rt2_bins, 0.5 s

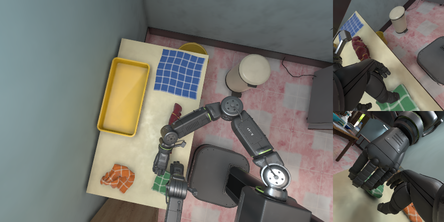R 491 -85 61, 0 46 -89, 0 89 46, 48, tips 13 9 104, 18 70 105, 3 70 105, -11 70 102, -24 73 92. L 410 -73 66, -4 45 -89, -7 89 45, 48, tips 12 -9 104, 17 -70 105, 3 -70 105, -10 -70 102, -23 -73 92. Base. Camera 525 -288 995, 2 -7 -100, -97 -26 0

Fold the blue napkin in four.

0 133 92 147 98 128 76 79 128 128 128 128 128 128 128 128 128 128 128 128 129 129 128 138 133 144 104 126 183 77 128 128 128 128 128 128 128 128 128 128 128 128 128 128 128 128 128 128
